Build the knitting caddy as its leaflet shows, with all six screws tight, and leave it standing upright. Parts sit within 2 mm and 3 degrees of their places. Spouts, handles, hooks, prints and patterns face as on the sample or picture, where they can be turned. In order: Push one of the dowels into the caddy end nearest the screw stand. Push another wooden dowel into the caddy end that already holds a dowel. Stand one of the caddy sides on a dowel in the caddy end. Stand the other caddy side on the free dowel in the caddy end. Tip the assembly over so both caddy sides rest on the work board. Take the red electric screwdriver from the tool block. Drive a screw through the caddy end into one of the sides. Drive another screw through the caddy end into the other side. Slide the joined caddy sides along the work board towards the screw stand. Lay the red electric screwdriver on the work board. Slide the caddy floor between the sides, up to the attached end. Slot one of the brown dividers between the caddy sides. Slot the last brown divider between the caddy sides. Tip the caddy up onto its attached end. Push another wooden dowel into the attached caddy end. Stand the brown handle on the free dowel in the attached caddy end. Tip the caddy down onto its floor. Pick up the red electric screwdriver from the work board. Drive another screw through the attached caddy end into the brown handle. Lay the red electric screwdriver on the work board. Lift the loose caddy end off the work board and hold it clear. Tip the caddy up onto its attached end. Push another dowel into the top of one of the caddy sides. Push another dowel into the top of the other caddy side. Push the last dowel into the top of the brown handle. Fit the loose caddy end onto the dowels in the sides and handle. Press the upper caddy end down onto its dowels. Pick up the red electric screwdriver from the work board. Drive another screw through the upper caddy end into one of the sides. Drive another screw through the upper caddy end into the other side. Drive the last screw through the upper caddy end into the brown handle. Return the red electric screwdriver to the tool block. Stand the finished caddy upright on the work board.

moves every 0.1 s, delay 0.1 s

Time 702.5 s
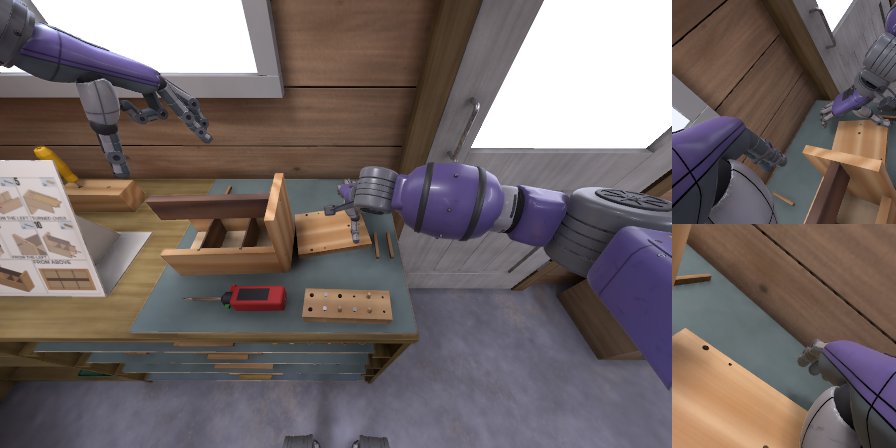C549 R508616353499600505481494598096t515464606i521630607m504630608r487631604e581557293 L441545322500600500442500419096t515512623i524398626m506394625r490459566e380533257 E501549

hold
R500500500
hold
hold
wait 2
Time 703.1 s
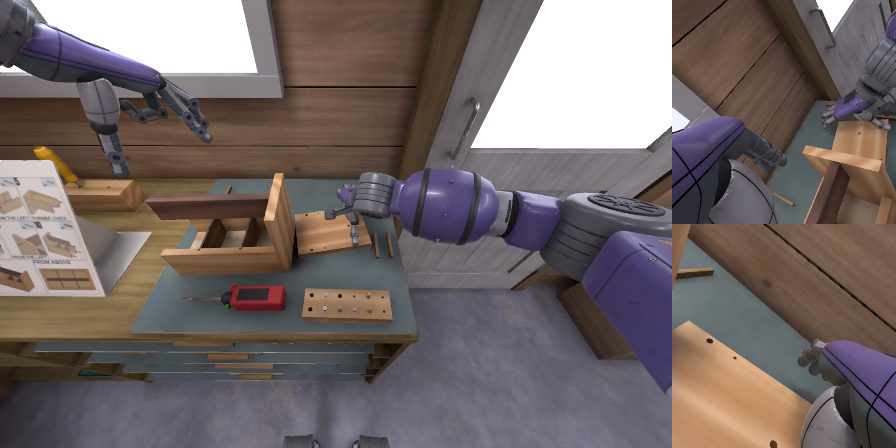C549 R508617353498600506481494598096t515464606i521630607m504630608r487631604e581558293 L441545322500600500442500419096t515512623i524398626m506394625r490459566e380533257 E501549

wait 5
R500504500
R500508500
R500513500
R500515500
R500513500
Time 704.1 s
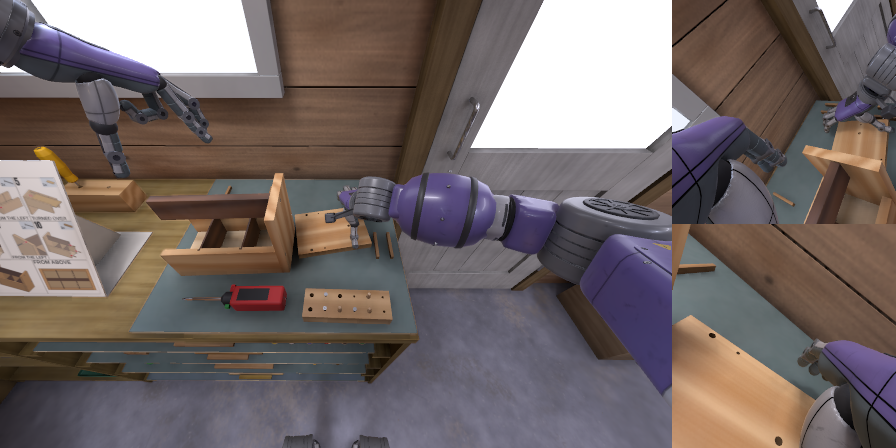C549 R508621353499600506481494598096t515464606i521630607m504630608r487631604e580560292 L441545322500600500442500419096t515512623i524398626m506394625r490459566e380533257 E501549

R500510499
R500505500
R500503500
hold
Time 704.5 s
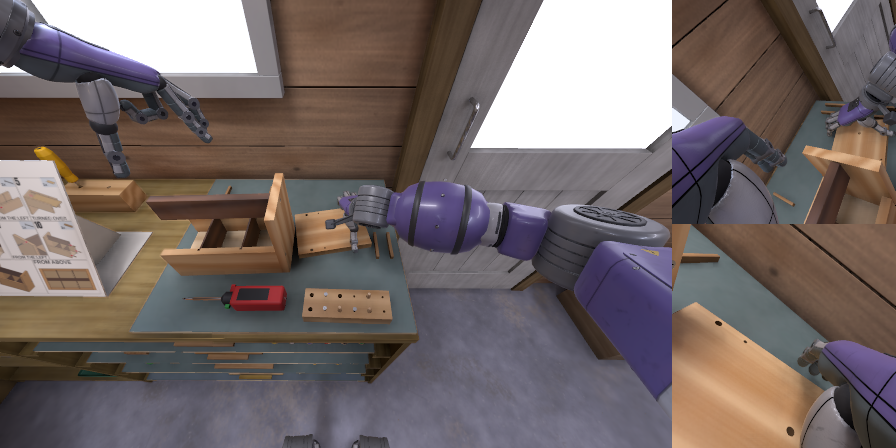C549 R508624353498600505481495598096t515463606i521630607m504630608r487631604e580562292 L441545322500600500442500419096t515512623i524398626m506394625r490459566e380533257 E501549

hold
hold
Ri500495504m500495504r500495504
hold
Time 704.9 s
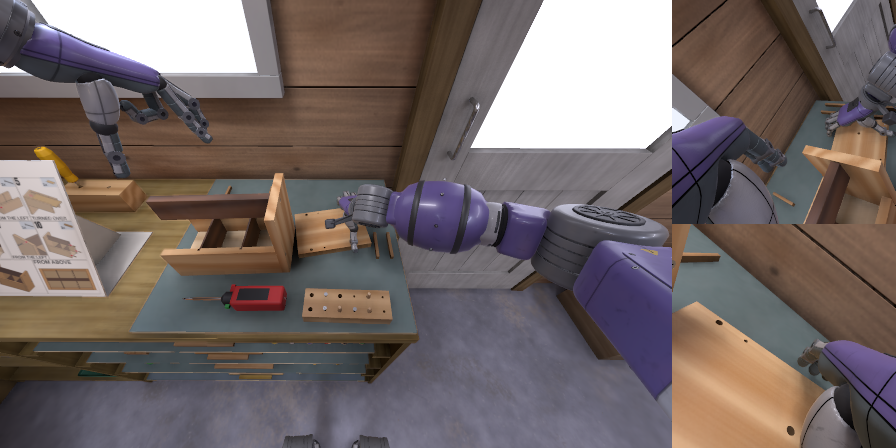C549 R508624353499600505481495598096t515463606i521629608m504629609r487630605e580561292 L441545322500600500442500419096t515512623i524398626m506394625r490459566e380533257 E501549

Ri500495504m500496504r500496504
Ri500496504m500496504r500496504
Ri500496503m500496504r500496504
Ri500496504m500495504r500495504
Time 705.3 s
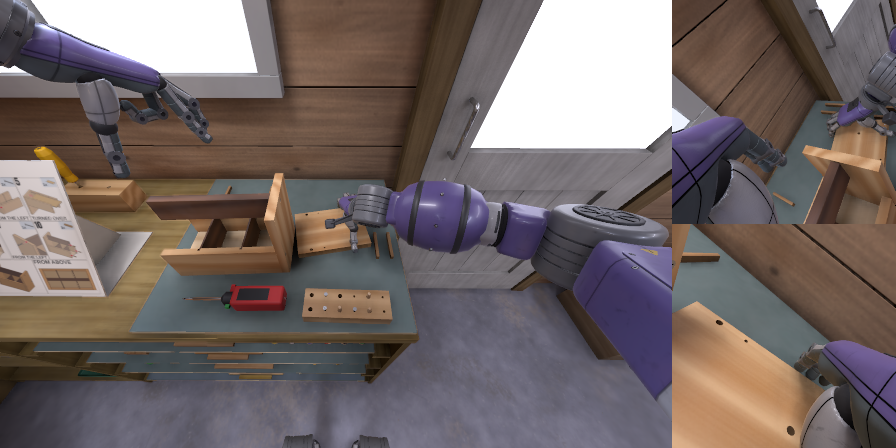C549 R508624353499600505481495598096t515463606i521623613m504623614r487624611e580561292 L441545322500600500442500419096t515512623i524398626m506394625r490459566e380533257 E501549

Ri500495504m500495504r500494504
Ri500498502m500495504r500494504
Rt500501501i500498501m500499500r500494504
Rt500505504i500496501m500499499r500499500
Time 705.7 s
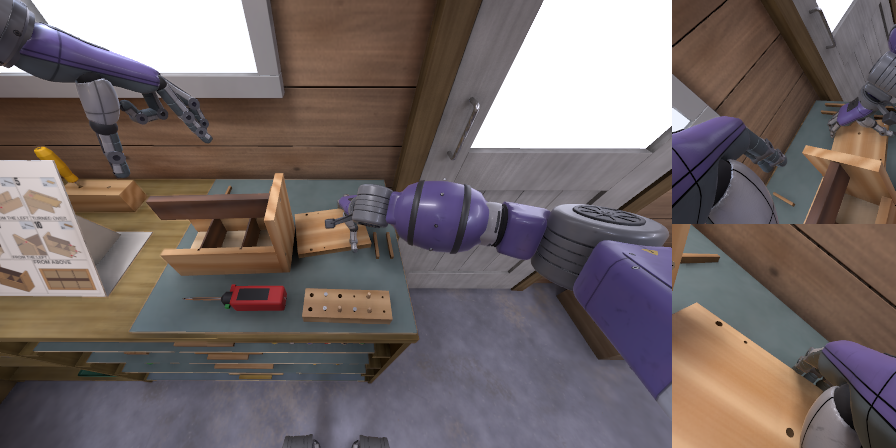C549 R508624353498600505481494598096t515463606i521620615m504620617r487619615e580561292 L441545322500600500442500419096t515512623i524398626m506394625r490459566e380533257 E501549

Ri500496502r500499500
hold
Rt499505504r501500500
hold
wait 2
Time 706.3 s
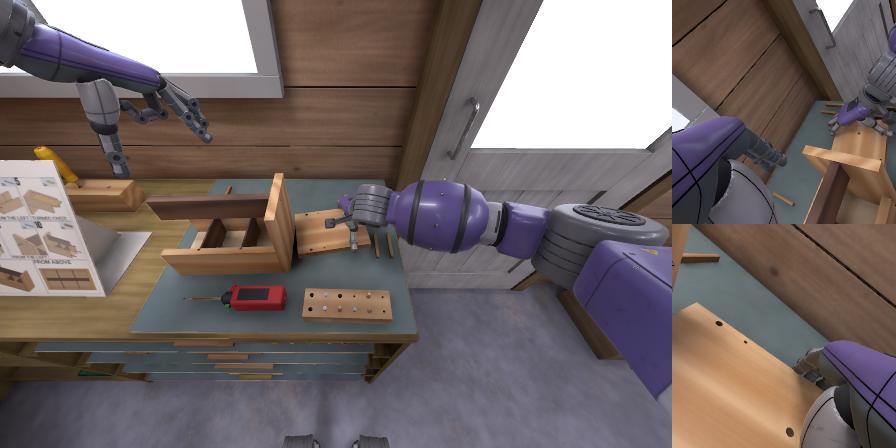C549 R508624353498600505481495598096t515464607i521620616m504620616r488620614e580561292 L441545322500600500442500419096t515512623i524398626m506394625r490459566e380533257 E501549

hold
R502503498501503500500
R503503495501506500500
R504503490501509500500e501503498
R505503485501511499500t501503502m500497501r499498501
